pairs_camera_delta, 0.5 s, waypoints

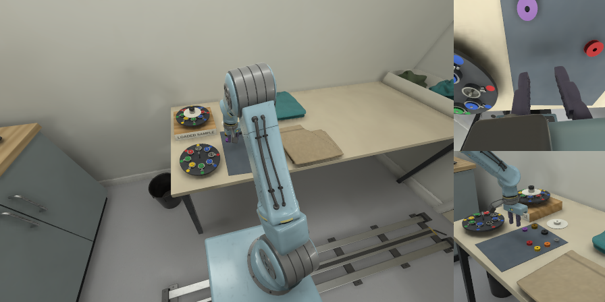R 18 -58 814, 1 66 75, 92 -29 25, 31. Camera 639, 0 -67 -74

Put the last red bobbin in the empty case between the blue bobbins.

position x=+84 y=+1 z=+38 rotation rx=-0.1 ry=-0.4 rz=+0.4
